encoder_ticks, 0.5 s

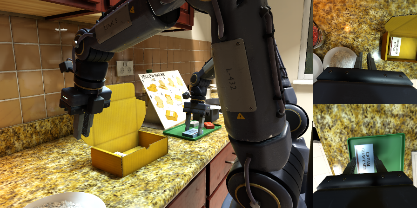R joints -5 22 -30 101 7 56 -109, 430 -316 25, 4 24 -97, 99 -13 0, 54. L joints -3 8 2 99 -23 55 6, 484 247 161, 34 -4 -94, -10 -99 0, 13. Torso joints 499. Base. Camera 5 635 341, 54 -82 -19, -84 -54 -2
1994,2295,1710,3200,2128,2679,803,54,2015,2143,2076,3176,1784,2678,2119,13,499,0,0,2048

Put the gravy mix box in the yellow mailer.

1924,2214,1693,3170,2082,2768,969,44,2014,2143,2076,3175,1784,2679,2118,13,499,0,0,2048
